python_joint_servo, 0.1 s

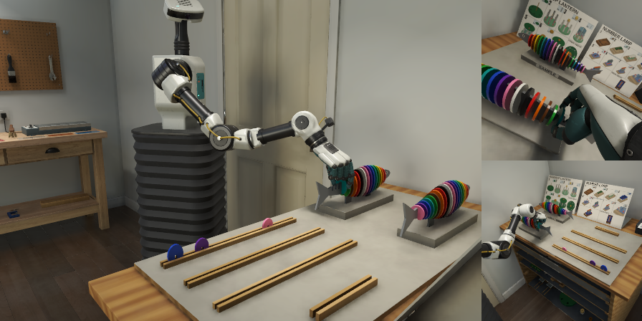R joints 42 10 65 -3 -68 36, 666 -347 110, 15 16 -98, 81 -58 3, 23, tips 15 20 124, 15 72 125, 7 45 63, -10 43 56, -22 42 51. Torso joints 414. Base. Camera 654 -1526 439, -25 94 -22, 97 26 -1
arm.servo_j([0.742, 0.175, 1.127, -0.055, -1.184, 0.626])
arm.gripper.move(0.023)
arm.move_thumb(0.015, 0.020, 0.124)
arm.move_index(0.015, 0.072, 0.125)
arm.move_middle(0.007, 0.045, 0.063)
arm.move_ring(-0.010, 0.043, 0.056)
arm.move_little(-0.022, 0.042, 0.051)
torso.move(0.414)
base.move(0.000, 0.000, 0.000)

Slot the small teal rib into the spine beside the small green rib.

arm.servo_j([0.742, 0.172, 1.109, -0.058, -1.167, 0.628])
arm.gripper.move(0.008)
arm.move_thumb(0.016, 0.033, 0.121)
arm.move_index(0.016, 0.060, 0.123)
arm.move_little(-0.021, 0.042, 0.050)
